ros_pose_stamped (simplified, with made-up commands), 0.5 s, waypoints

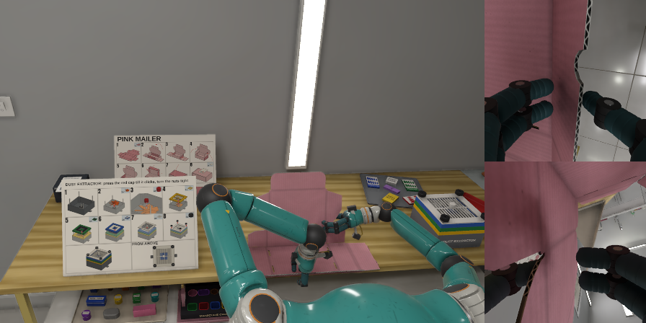R 635 -91 86, 11 96 -26, -95 17 26, 25, tips 0 -25 131, 12 17 129, -12 18 130. L 447 34 36, 34 0 -94, -94 1 -34, 25, tips 0 24 145, 12 -18 145, -12 -18 145. Base. Camera -447 344 944, 87 -11 -48, -11 -99 3
right_pose: {position: {x: 0.6351, y: -0.0906, z: 0.0864}, orientation: {x: -0.445, y: 0.655, z: 0.464, w: 0.396}}
right_gripper: {position: 0.0251}
right_thumb: {thumb_x: 0.0000, thumb_y: -0.0247, thumb_z: 0.1309}
right_index: {index_x: 0.0115, index_y: 0.0167, index_z: 0.1291}
right_middle: {middle_x: -0.0115, middle_y: 0.0183, middle_z: 0.1300}
left_pose: {position: {x: 0.4468, y: 0.0345, z: 0.0359}, orientation: {x: -0.692, y: 0.700, z: -0.123, w: 0.123}}
left_gripper: {position: 0.0251}
left_thumb: {thumb_x: 0.0000, thumb_y: 0.0238, thumb_z: 0.1454}
left_index: {index_x: 0.0115, index_y: -0.0184, index_z: 0.1453}
left_middle: {middle_x: -0.0115, middle_y: -0.0185, middle_z: 0.1453}
base: {forward: 0.0000, left: 0.0000, turn_left: 0.000}

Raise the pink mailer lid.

right_pose: {position: {x: 0.6352, y: -0.0908, z: 0.0865}, orientation: {x: -0.445, y: 0.655, z: 0.464, w: 0.396}}
right_gripper: {position: 0.1226}
right_thumb: {thumb_x: 0.0000, thumb_y: -0.0737, thumb_z: 0.1454}
right_index: {index_x: 0.0115, index_y: 0.0728, index_z: 0.1464}
right_middle: {middle_x: -0.0115, middle_y: 0.0727, middle_z: 0.1464}
left_pose: {position: {x: 0.4468, y: 0.0345, z: 0.0360}, orientation: {x: -0.693, y: 0.700, z: -0.122, w: 0.123}}
left_gripper: {position: 0.0461}
left_thumb: {thumb_x: 0.0000, thumb_y: 0.0325, thumb_z: 0.1454}
left_index: {index_x: 0.0115, index_y: -0.0309, index_z: 0.1456}
left_middle: {middle_x: -0.0115, middle_y: -0.0310, middle_z: 0.1463}
